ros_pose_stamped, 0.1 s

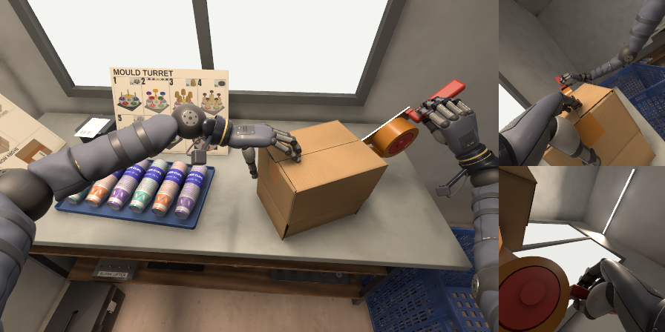R 687 -415 1048, 92 40 1, -21 47 86, 17, tips 11 27 125, 20 57 124, 4 60 125, -12 62 122, -27 64 109. L 524 -33 990, 1 -49 -87, -11 87 -49, 96, tips 15 10 124, 21 -100 125, 4 -104 125, -13 -105 121, -28 -102 103. Base. Head 4 46. Camera 130 4 1392, 70 4 -72, 6 -100 0
right_pose: {position: {x: 0.6874, y: -0.4149, z: 1.0477}, orientation: {x: 0.215, y: 0.671, z: 0.468, w: 0.533}}
right_gripper: {position: 0.0168}
right_thumb: {thumb_x: 0.0109, thumb_y: 0.0271, thumb_z: 0.1248}
right_index: {index_x: 0.0205, index_y: 0.0575, index_z: 0.1241}
right_middle: {middle_x: 0.0041, middle_y: 0.0603, middle_z: 0.1253}
right_ring: {ring_x: -0.0125, ring_y: 0.0625, ring_z: 0.1217}
right_little: {little_x: -0.0269, little_y: 0.0637, little_z: 0.1091}
left_pose: {position: {x: 0.5244, y: -0.0334, z: 0.9897}, orientation: {x: 0.056, y: -0.966, z: 0.253, w: 0.011}}
left_gripper: {position: 0.0960}
left_thumb: {thumb_x: 0.0149, thumb_y: 0.0104, thumb_z: 0.1236}
left_index: {index_x: 0.0208, index_y: -0.1004, index_z: 0.1254}
left_middle: {middle_x: 0.0040, middle_y: -0.1042, middle_z: 0.1252}
left_ring: {ring_x: -0.0128, ring_y: -0.1050, ring_z: 0.1214}
left_little: {little_x: -0.0281, little_y: -0.1025, little_z: 0.1033}
base: {forward: 0.0000, left: 0.0000, turn_left: 0.000}
head: {pan: 0.062, tilt: 0.800}

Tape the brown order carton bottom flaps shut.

right_pose: {position: {x: 0.6876, y: -0.4133, z: 1.0481}, orientation: {x: 0.218, y: 0.671, z: 0.471, w: 0.530}}
right_gripper: {position: 0.0018}
right_thumb: {thumb_x: 0.0209, thumb_y: 0.0621, thumb_z: 0.1108}
right_index: {index_x: 0.0201, index_y: 0.0510, index_z: 0.1220}
right_middle: {middle_x: 0.0042, middle_y: 0.0554, middle_z: 0.1238}
right_ring: {ring_x: -0.0119, ring_y: 0.0558, ring_z: 0.1204}
right_little: {little_x: -0.0267, little_y: 0.0590, little_z: 0.1081}
left_pose: {position: {x: 0.5244, y: -0.0320, z: 0.9796}, orientation: {x: 0.055, y: -0.970, z: 0.237, w: 0.015}}
left_gripper: {position: 0.0827}
left_thumb: {thumb_x: 0.0146, thumb_y: 0.0104, thumb_z: 0.1235}
left_index: {index_x: 0.0205, index_y: -0.0894, index_z: 0.1274}
left_middle: {middle_x: 0.0040, middle_y: -0.0992, middle_z: 0.1262}
left_little: {little_x: -0.0278, little_y: -0.1035, little_z: 0.1029}
